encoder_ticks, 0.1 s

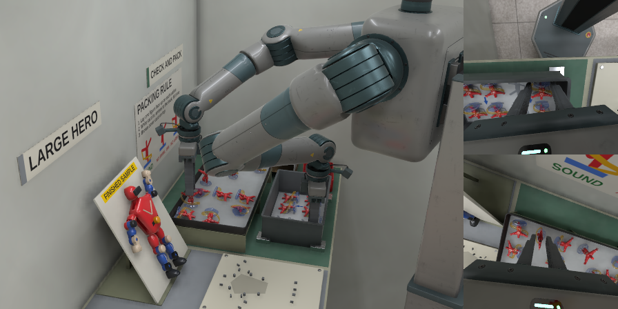R joints 81 2 -117 67 -88 62 36, 641 36 126, 0 0 -100, 52 -85 0, 27. L joints 54 -2 -111 103 -130 83 143, 293 -117 41, 0 0 -100, -47 88 0, 48. Torso joints 911. Base. Camera -278 1175 907, 51 -75 -41, -82 -57 2
2970,2069,721,2815,1044,2753,2456,27,2660,2024,782,3225,569,2990,3675,48,911,0,0,2048

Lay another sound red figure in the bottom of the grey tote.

2953,2062,716,2796,1036,2741,2451,27,2646,2023,771,3199,553,2971,3665,44,911,0,0,2048
